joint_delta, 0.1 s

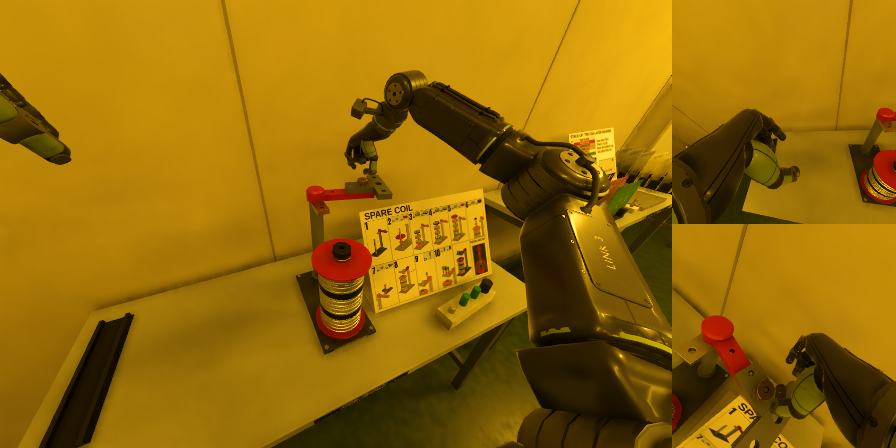R joints 114 47 -92 65 93 -75 9, 614 -329 363, -1 0 -100, 98 19 -1, 21, tips 16 22 106, 17 72 108, 7 43 74, -10 40 66, -21 39 60. L joints 147 36 -80 103 102 -104 101, 361 100 549, 22 -30 -93, -90 -42 -8, 29, tips 15 -16 125, 15 -77 125, 6 -43 74, -10 -41 66, -21 -39 60. Torso joints 339. Base. Head -23 34. Camera 104 -36 587, 76 -33 -56, -40 -92 0

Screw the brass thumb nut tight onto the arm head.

R460475564390601464222499t500500500i500500500m500500500l500500500 L500500500500500500500501t500500500i500500500m500500500r500500500l500500499
